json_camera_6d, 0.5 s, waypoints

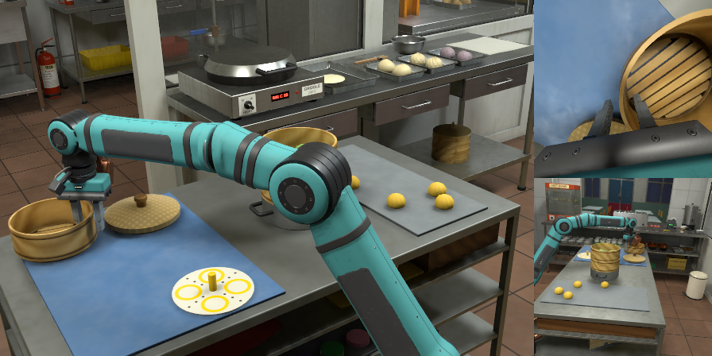R -399 106 1439, 4 91 41, -99 -2 14, 36. Base. Camera 736, -4 -91 -42
{"arm": {"position": [-0.399, 0.106, 1.439], "rotation": [-0.132, 0.416, -0.900, -0.990, -0.017, 0.138], "gripper": 0.036}, "base": [0.000, 0.000, 0.000]}

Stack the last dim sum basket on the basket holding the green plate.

{"arm": {"position": [-0.399, 0.107, 1.439], "rotation": [-0.132, 0.416, -0.900, -0.990, -0.018, 0.138], "gripper": 0.000}, "base": [0.000, 0.000, 0.000]}
